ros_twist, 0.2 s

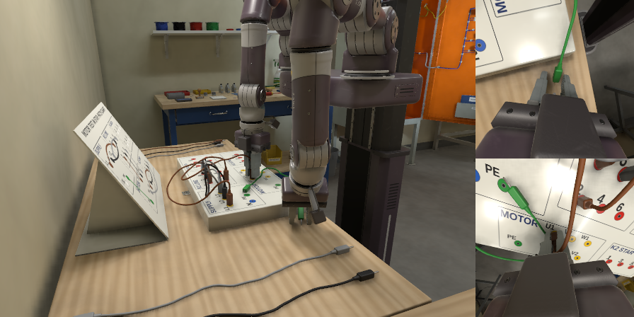R 325 58 882, 0 -1 -100, 51 -86 1, 12. L 288 280 838, -18 -43 -89, -92 40 0, 30. Base. Camera 635 876 1210, -29 -90 -31, -95 32 -3

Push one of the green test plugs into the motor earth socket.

right_twist: {linear: {x: 0.003, y: 0.001, z: 0.048}, angular: {x: 0.00, y: 0.00, z: 0.00}}
right_gripper: {position: 0.000}
left_twist: {linear: {x: 0.002, y: -0.003, z: -0.005}, angular: {x: 0.00, y: 0.00, z: 0.00}}
left_gripper: {position: 0.000}
cmd_vel: {linear: {x: 0.000, y: 0.000}, angular: {z: 0.00}}
